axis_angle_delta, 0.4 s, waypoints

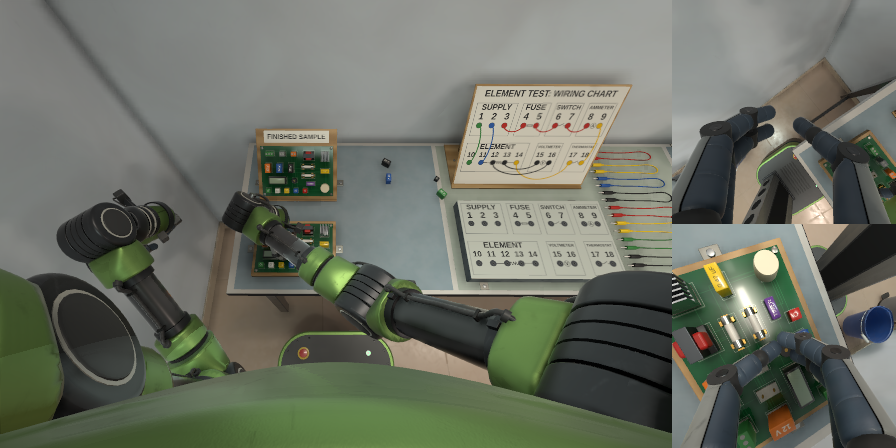R 397 129 10, -34 -25 -91, -91 33 26, 2, tips 0 -11 145, 12 1 144, -12 13 147. L 362 402 202, 14 39 -91, 74 -65 -17, 19, tips 0 19 145, 12 -18 147, -12 -18 147. Base. Head 0 65. Camera 93 2 851, 42 0 -91, 0 -100 0

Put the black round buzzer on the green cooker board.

right position: 0.3 0.1 -0.5; rotation: -0.72 0.70 -0.02 1.9; gripper: 0.0; thumb: 0.0 0.6 -0.2; index: 0.0 0.0 0.1; middle: 0.0 -1.1 -0.4
left position: 0.0 0.0 -0.1; gripper: 1.9; thumb: 0.0 -0.1 0.0; index: 0.0 0.0 0.0; middle: 0.0 0.1 -0.1
base: 0.0 0.1 0.0
